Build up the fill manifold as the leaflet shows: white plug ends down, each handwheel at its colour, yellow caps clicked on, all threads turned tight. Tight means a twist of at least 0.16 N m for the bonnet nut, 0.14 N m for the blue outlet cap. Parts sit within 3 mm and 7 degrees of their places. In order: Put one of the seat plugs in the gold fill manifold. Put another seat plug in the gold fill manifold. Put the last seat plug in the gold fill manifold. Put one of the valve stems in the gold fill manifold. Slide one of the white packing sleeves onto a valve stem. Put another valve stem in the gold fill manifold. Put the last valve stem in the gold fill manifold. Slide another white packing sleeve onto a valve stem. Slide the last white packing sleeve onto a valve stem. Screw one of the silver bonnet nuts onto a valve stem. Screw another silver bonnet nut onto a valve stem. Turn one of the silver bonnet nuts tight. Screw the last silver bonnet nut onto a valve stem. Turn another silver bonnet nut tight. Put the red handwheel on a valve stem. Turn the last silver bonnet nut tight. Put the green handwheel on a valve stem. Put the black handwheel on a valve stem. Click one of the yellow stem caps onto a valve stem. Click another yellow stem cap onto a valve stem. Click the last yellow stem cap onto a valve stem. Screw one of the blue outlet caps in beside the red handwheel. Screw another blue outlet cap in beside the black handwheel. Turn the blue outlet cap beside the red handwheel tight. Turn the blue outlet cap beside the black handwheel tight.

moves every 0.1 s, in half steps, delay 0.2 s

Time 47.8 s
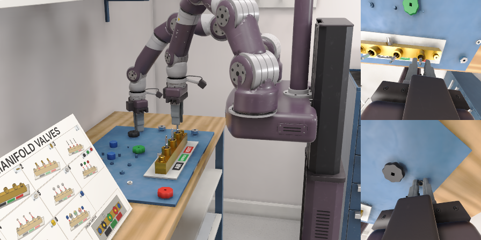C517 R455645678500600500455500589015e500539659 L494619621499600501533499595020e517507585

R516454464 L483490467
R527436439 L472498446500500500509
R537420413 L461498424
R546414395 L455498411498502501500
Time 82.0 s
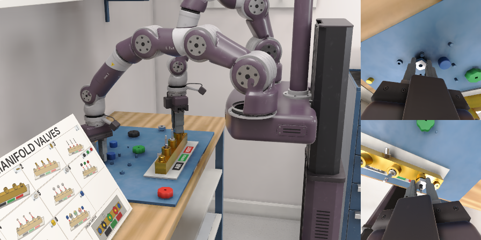C517 R494628620499600500479500598027e522506623 L428644593500600500573500568026e478543570

R504498499500612500500
R504498499500614500500
R504498499498614501500
R504498499498612501500
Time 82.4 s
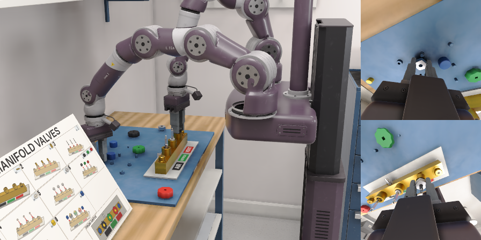C517 R494628620499600500559500581027e522506623 L428644593500600500573500568026e478543570

R504498499500612500500
R504498499500612500500
R504498499498612501500
R504498499498612501500
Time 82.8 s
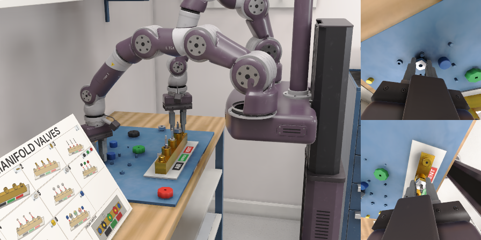C517 R494628620499600500599501510027e522506623 L428644593500600500573500568026e478543570

R504498499500612500500
R504498499500606500500
R504498499500568500500
hold
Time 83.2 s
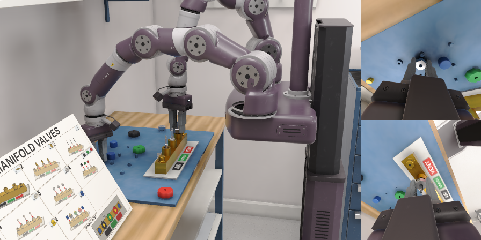C517 R494628620499600500581501441027e522506623 L428644593500600500573500568026e478543570

hold
hold
R504498499500454500511
R504498499500408500500
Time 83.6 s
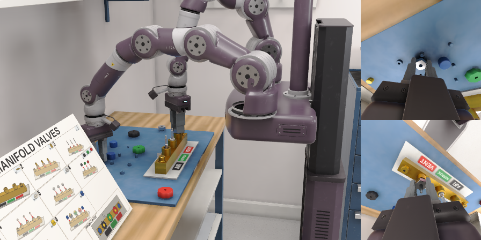C517 R494628620499600500551501414027e522506623 L428644593500600500573500568026e478543570

R502498499500388500500
R500498500500386500500
R500498500500386500500
R502498499500388500500
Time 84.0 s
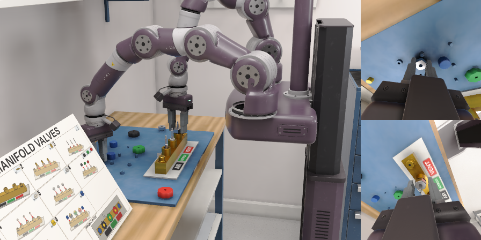C517 R494628620499600500588501453038e522506623 L428644593500600500573500568026e478543570

R502500499500388500500
R502500499500388500500
R503498501500388500500
R503498501500388500500
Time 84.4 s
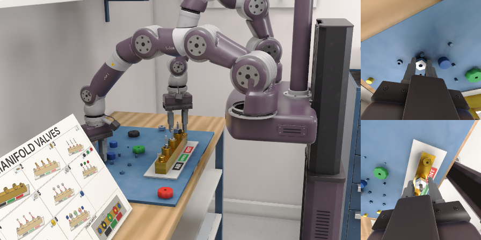C517 R494628620499600500594501534038e522506623 L428644593500600500573500568026e478543570

R502498499500386500500
R502498499500388500500
R502498499502388499500
R502498499502388499500
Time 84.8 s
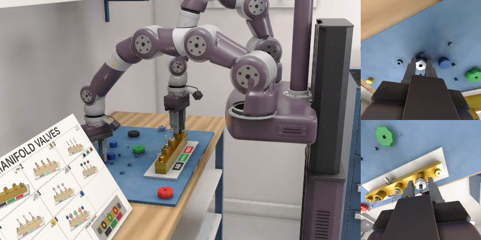C517 R494628620499600500537501593038e522506624 L428644593500600500573500568026e478543570

R502500499500388500500
R502500499500388500500
R502498499500386500500
R502498499500388500500
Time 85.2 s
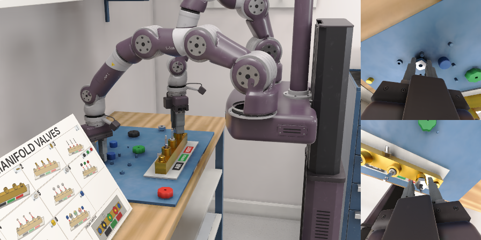C517 R494628620500600500457500590038e522507623 L428644593500600500573500568026e478543570

R502498499501388502500
R504498499501396502500
R502498499500434500500
R502498499500484500485
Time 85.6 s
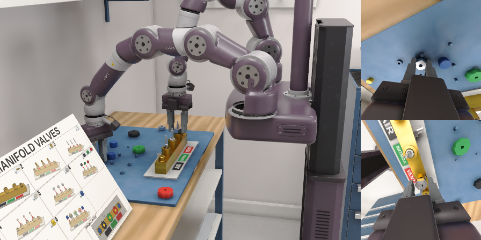C517 R494628620500600500407500538038e522507623 L428644593500600500573500568026e478543570

R502500499500542500500
R504500501500588500500
R504500501500610500500
R504500501500616500494
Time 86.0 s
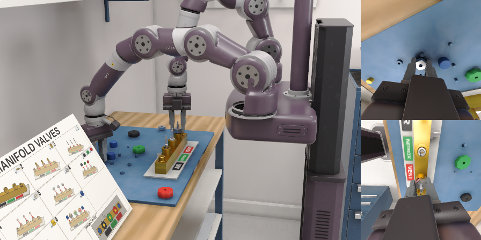C517 R494628620500600500401500512027e522506623 L428644593500600500573500568026e478543570

R504500501500614500500
R504500501500612500500
R504500499500614500500
R504500499500614500500
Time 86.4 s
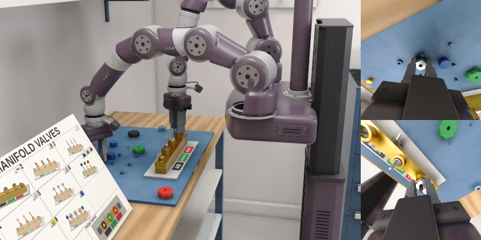C517 R494628620499600500441500581027e522506623 L428644593500600500573500568026e478543570

R504500499500612500500
R504500499500612500500
R504500499498614501500
R504500499498614501500
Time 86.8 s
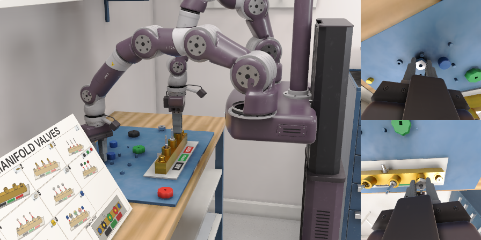C517 R494628620499600500511500599027e522506623 L428644593500600500573500568026e478543570

R504500499500614500500
R504500499500612500500
R504500499498612501500
R504500499498612501500
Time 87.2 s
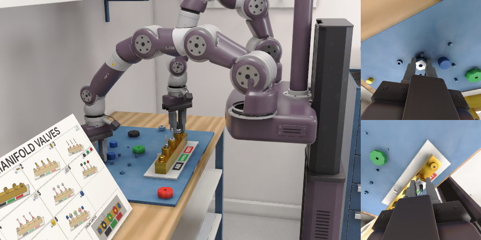C517 R494628620500600500587500550027e522507623 L428644593500600500573500568026e478543570

R504500499500614500500
R504500499500612500500
R504500499500612500500
R504500499500604500500
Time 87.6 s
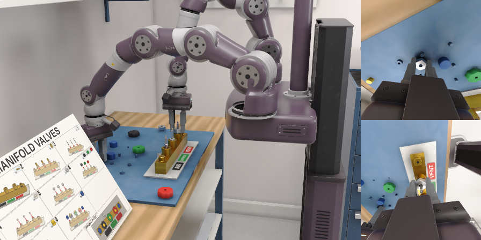C517 R494628620500600500595500468027e522507623 L428644593500600500573500568026e478543570

R504500499500566500500
R502500499500518500511
R502500499500458500500
R502500499500410500500
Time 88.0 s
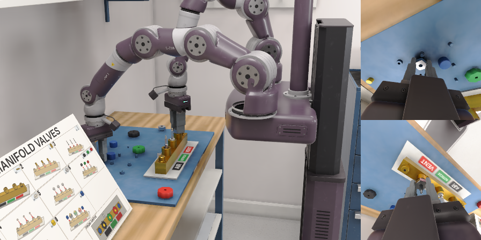C517 R494628620500600500553500415027e522507623 L428644593500600500573500568026e478543570

R502498499500390500500
R502498499500388500500
R502498499498386501500
R502498499498386501500
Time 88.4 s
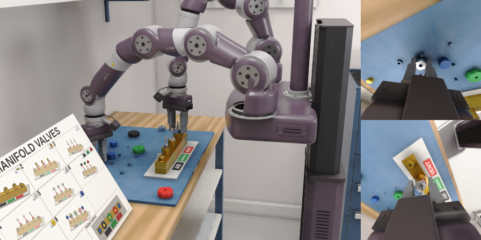C517 R494628620500600500588500452038e522507623 L428644593500600500573500568026e478543570

R502498499500388500500
R502498499500388500500
R502498499500388500500
R502498499501388502500
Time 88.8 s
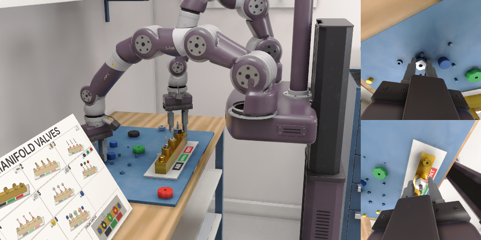C517 R494628620500600500594500534038e522507623 L428644593500600500573500568026e478543570

R502498499501388502500
R502498499500388500500
R502500499500388500500
R502500499500388500500
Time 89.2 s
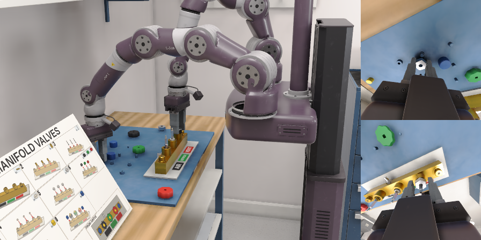C517 R494628620499600500537501593038e522507623 L428644593500600500573500568026e478543570

R502498499502388499500
R502498499502388499500
R502498499500388500500
R502498499500388500500
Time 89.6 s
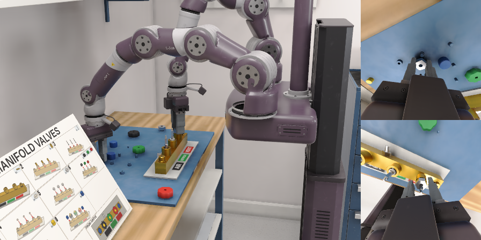C517 R494628620500600500456500590038e522507623 L428644593500600500573500568026e478543570

R502498499501388502500
R502498499501396502500
R503498501500434500500
R500500500500476500485
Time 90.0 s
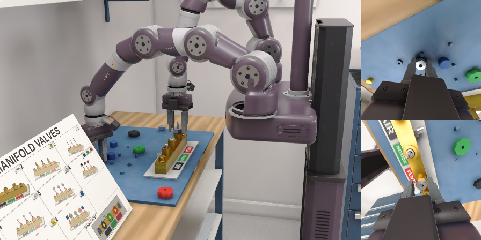C517 R494628620500600500404500528038e522507623 L428644593500600500573500568026e478543570

R500500500
R502498499
hold
hold
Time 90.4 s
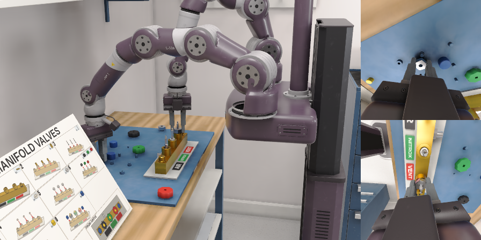C517 R494628620500600500400500498027e522507623 L428644593500600500573500568026e478543570

R504498499500500500494
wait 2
R504498499500546500500
R504498499500590500500
R504498499500608500500
R504498499500610500500
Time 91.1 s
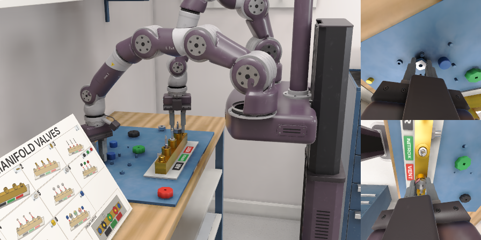C517 R494628620500600500400500502027e522507623 L428644593500600500573500568026e478543570

R504498499500608500500
R504498499500608500500
R504498499500610500500
R504498499500610500500
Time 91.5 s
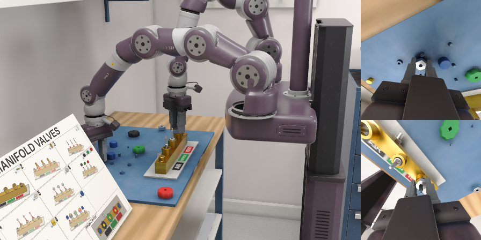C517 R494628620500600500431500572027e522507623 L428644593500600500573500568026e478543570

R504498499500610500500
R504498499500610500500
R504498499500610500500
R504498499500610500500
